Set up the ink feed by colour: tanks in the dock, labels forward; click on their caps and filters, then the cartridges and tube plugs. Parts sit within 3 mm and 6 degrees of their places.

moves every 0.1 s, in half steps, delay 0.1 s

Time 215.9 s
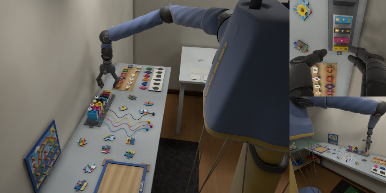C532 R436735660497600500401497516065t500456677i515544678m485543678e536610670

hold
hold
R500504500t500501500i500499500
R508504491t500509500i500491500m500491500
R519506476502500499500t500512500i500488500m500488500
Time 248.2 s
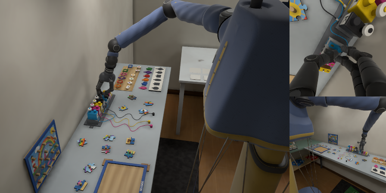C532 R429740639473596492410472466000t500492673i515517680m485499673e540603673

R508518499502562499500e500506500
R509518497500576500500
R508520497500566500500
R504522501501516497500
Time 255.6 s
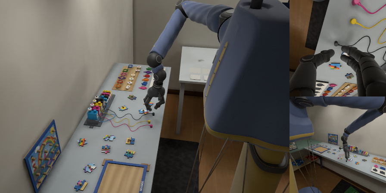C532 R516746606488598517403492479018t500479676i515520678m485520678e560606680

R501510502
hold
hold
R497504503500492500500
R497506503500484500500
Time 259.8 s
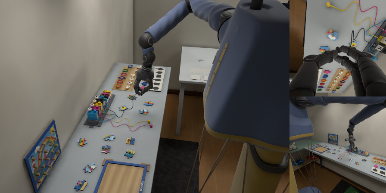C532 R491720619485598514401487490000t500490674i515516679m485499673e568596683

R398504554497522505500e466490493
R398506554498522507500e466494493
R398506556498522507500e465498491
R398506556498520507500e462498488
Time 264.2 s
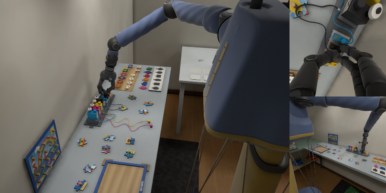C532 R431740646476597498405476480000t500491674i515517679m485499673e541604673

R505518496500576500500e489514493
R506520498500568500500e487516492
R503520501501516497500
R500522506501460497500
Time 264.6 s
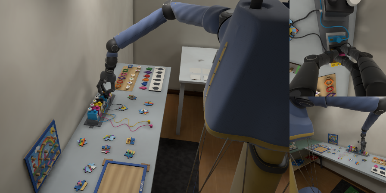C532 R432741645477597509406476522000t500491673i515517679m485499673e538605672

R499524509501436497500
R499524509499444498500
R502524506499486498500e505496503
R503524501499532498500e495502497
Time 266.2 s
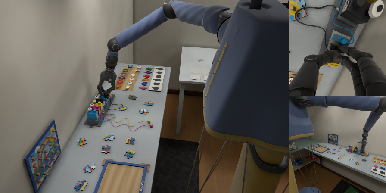C532 R432741646476597499404476483000t500491673i515517679m485499673e540603673

R499504503
hold
hold
hold
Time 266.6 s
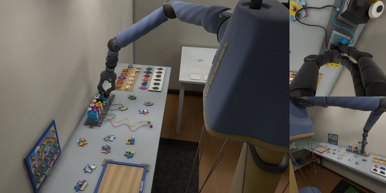C532 R432741646476597500404476483000t500491674i515517679m485499673e540603673

Rt500525485
Rt500519489i500474488m500492495
Rt500504497i500488494m500506501
Rt500491502i500500498m500518504
Rt500488503i500502499m500519505
Rt500488503i500503499
Rt500490503
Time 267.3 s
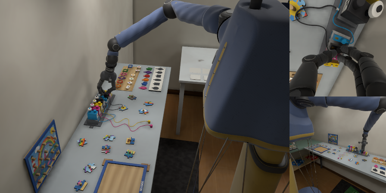C532 R431741646476597500404476483008t500485675i515518678m485512676e540603673

Rt500491503i500501500
Rt500492502
R499500503t500492502
R499488504t500492503
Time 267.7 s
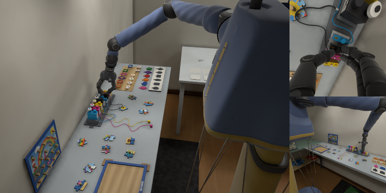C532 R431740646476597500404476484017t500480676i515520678m485519678e540603673

R500482506497500499500
R503484508497500497500t500503500
R508492510494500494500t500506498
R513500514493500492500
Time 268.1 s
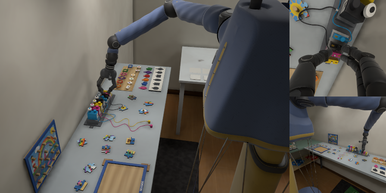C532 R432736647477597498404477484022t500475678i515520678m485519678e542601674

R513506514494500494500t500503499
R507512508
R504516505
R501518504
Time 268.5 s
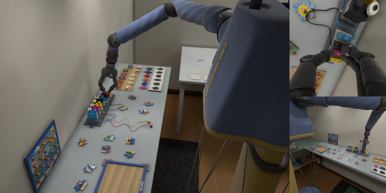C532 R435737648481598495403480485018t500479677i515520678m485519678e543602674

R501520504
R503524503
R505530503
R506536504
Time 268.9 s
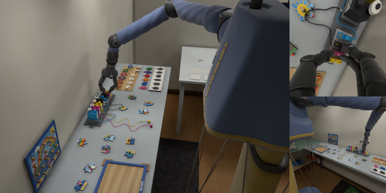C532 R435738649480598494403479485018t500479677i515520677m485519678e543602674

R508536504501500496500i500499503
hold
R504524501i500499504
R503514501i500499504e493490498
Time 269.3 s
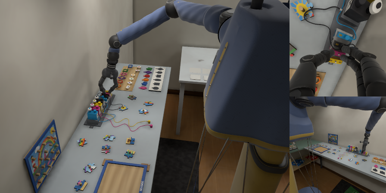C532 R435738649479597494404478485018t500479677i515520676m485519678e544603675

R500504500i500499504
R498496501
R498496501
hold
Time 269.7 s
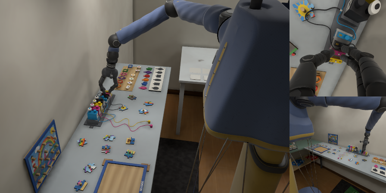C532 R435737649480598494403480485018t500479677i515519680m485519678e543601674

Ri500500499
Ri500500498
R498502501
R503494497
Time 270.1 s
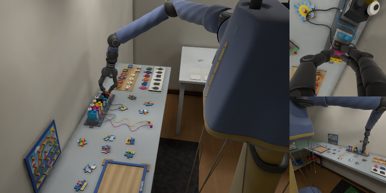C532 R435736649481598495403480485018t500479677i515519679m485519678e542601674

R509484490
R532482470502500499500
R558490447504500499500
R574500431504500499500e539490516
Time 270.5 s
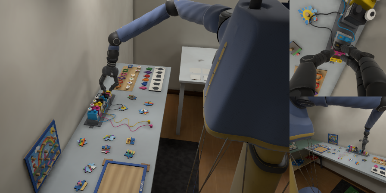C532 R438733645481598495403481485018t500479677i515519678m485519678e545600676

R578506425505500496500e532488514
R577508423505498496500e522498507
R577510423505498496500e516502505
R578512425507498496500e510500505
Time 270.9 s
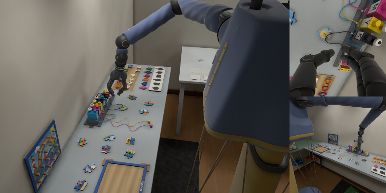C532 R456733628483598500403483483018t500479677i515519678m485519678e552599678

R578512425508498497500e502506499
R577512423507500496500e490506497
R580512424507500496500e483508493
R577510423507498496500e471506489
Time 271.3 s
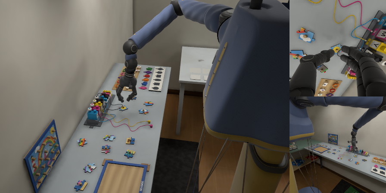C532 R473734611484599506403486482018t500479677i515519678m485519678e550601678

R577512423507498496500
R578512425507498496500
R578512425508500497500
R578514425508500497500e426522464
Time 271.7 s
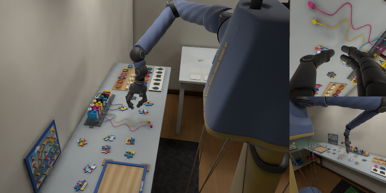C532 R491736595486598511403488480018t500479677i515519678m485519678e542605674

R577518423505498496500e416526451
R572528427505498496500e409536444
R569540434505500496500
R548544454503500497500
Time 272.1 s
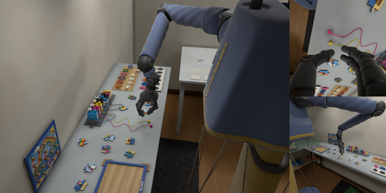C532 R507740579487598516403491479018t500479677i515519678m485519678e525612663

R526542476
R508528493
R503514501
hold
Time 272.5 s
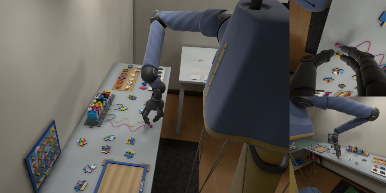C532 R513746574488598517403492479018t500479677i515519678m485519678e521618660

hold
hold
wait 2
R497502503
hold
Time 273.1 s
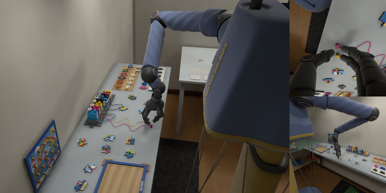C532 R512746574488598517403492479018t500479677i515519678m485519678e522618660

hold
hold
R501510504500514500500
R501518504500524500500
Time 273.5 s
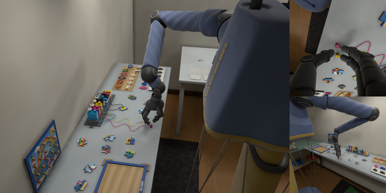C532 R512746574489598517402492480018t500479677i515519678m485519678e522618660

R501526502500518500500
R499528503
R499526504500502500500e487508487
R499518503e488506489
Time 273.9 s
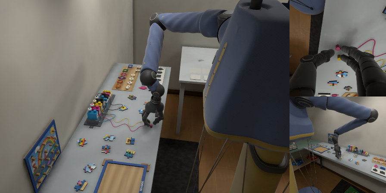C532 R513752574491598518401492491018t500479677i515519678m485519678e520621658

R498510501
R501506502
hold
hold
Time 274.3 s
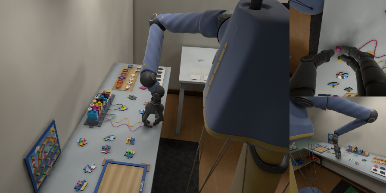C532 R513752574490598518401492491018t500479677i515519678m485519678e520621658

Rt500504500i500495500m500496500
Rt500505500i500494500m500495500
Rt500505500
Rt500505500i500494500m500495500
Rt500500499i500499499m500495500
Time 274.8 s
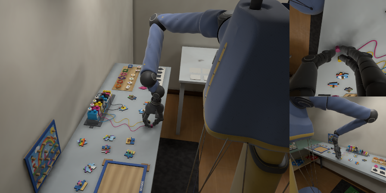C532 R513752574490598518401492491009t500483677i515515679m485515678e520621658

Rt500499500m500495500
Rm500495500
Rm500495500
Rm500495500
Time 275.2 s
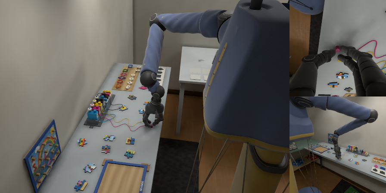C532 R513752574490598518401492491007t500482677i515515678m485509678e520621658

Rm500495500
Rt500507497i500495498m500496498
Rt500520491i500485494m500487493
Rt500531484i500476489m500480488
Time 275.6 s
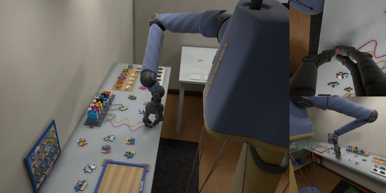C532 R513752574490598518401492491002t500484676i515515678m485503677e520621658

Rt500531482i500473487m500480488
R499502503t500528484m500483490
R499490503
R497474503
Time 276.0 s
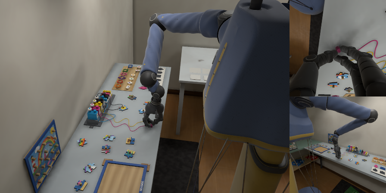C532 R513752574490598518401492491000t500489674i515516678m485498674e520621658

R496448506500502500500
R491424510500504500500e489448504
R481408519498506501500e500426513
R471406533499508503500
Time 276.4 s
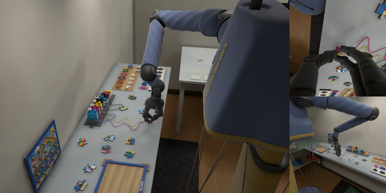C532 R512741575490598518401491492000t500489674i515516678m485498674e520615660

R457416548499508503500
R443432564499508503500
R432456574499510503500
R424478581499510503500e558462535
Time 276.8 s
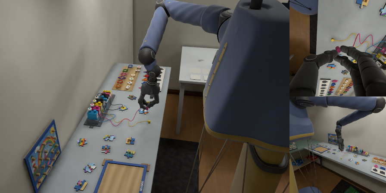C532 R502722586489598517401489499000t500489674i515516678m485498674e534598671

R420494582499510503500
R421500584497510505500
R421504586498512507500
R423506585498512507500
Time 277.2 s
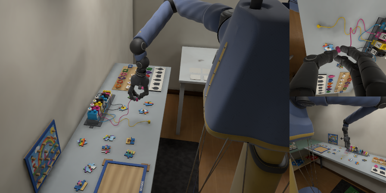C532 R486720603488598516401487506000t500489674i515516678m485498674e546595676

R423506583499510504500e522490509
R423504583499510504500e518488511
R421504584498510507500e519490506
R423506583498512507500
